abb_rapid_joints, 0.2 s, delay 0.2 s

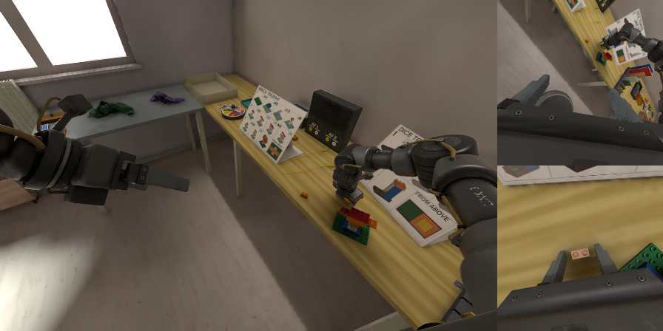R joints 81 41 -120 68 -60 -19 15, 574 -532 24, 13 -42 -90, -96 -28 0, 52. L joints 163 29 -147 144 -5 3 -9, 383 98 450, 30 -60 -74, -51 -76 41, 110. Torso joints 777. Base. Camera 132 -15 699, 73 -13 -67, -18 -98 0
T_ROB_R: MoveAbsJ [81.2,41.2,-120.4,68.3,-60.4,-18.9,15.2], vmax, fine, tool0;
T_ROB_R: g_MoveTo 52.1;
T_ROB_L: MoveAbsJ [163.0,29.4,-146.7,143.9,-5.3,3.1,-9.4], vmax, fine, tool0;
T_ROB_L: g_MoveTo 110.0;
Set_torso [777.2];
Set_base [0.0,0.0,0.0];

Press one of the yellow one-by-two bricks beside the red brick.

T_ROB_R: MoveAbsJ [80.8,41.1,-120.4,68.1,-60.0,-19.0,15.1], vmax, fine, tool0;
